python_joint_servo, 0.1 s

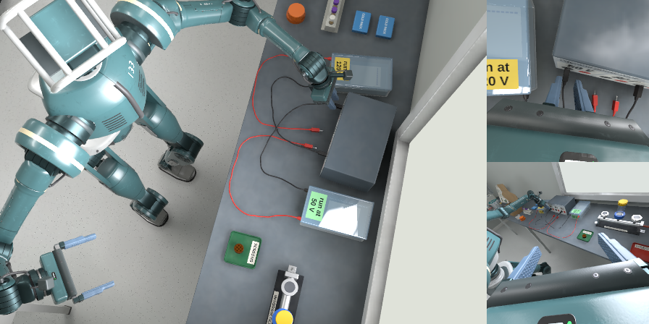R joints -20 62 66 114 -52 90 -31, 321 -383 1210, 51 76 -41, 82 -58 -6, 110. L joints 46 51 -42 82 -130 73 30, 591 402 910, 44 7 -89, 19 -98 1, 24. Torso joints 426. Base. Camera 703 -317 2374, -17 26 -95, 87 50 -2
right.servo_j([-0.345, 1.078, 1.147, 1.991, -0.906, 1.566, -0.547])
right.gripper.move(0.110)
left.servo_j([0.808, 0.893, -0.734, 1.432, -2.266, 1.273, 0.526])
left.gripper.move(0.024)
torso.move(0.426)
base.move(0.000, 0.000, 0.000)

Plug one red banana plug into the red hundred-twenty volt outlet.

left.servo_j([0.781, 0.911, -0.734, 1.576, -2.319, 1.363, 0.719])
